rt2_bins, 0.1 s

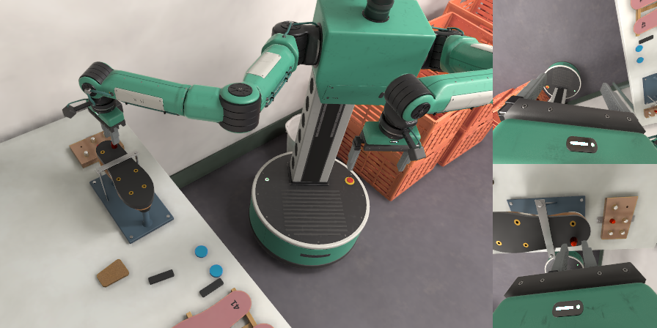R 329 -771 201, 0 0 -100, -72 -69 0, 27. L 570 -97 386, 0 0 -100, 0 -100 0, 110. Base. Camera 1189 -475 1125, -64 8 -77, 3 100 7

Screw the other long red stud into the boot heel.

0 120 121 135 128 128 170 192 128 128 128 128 128 128 0 128 128 128
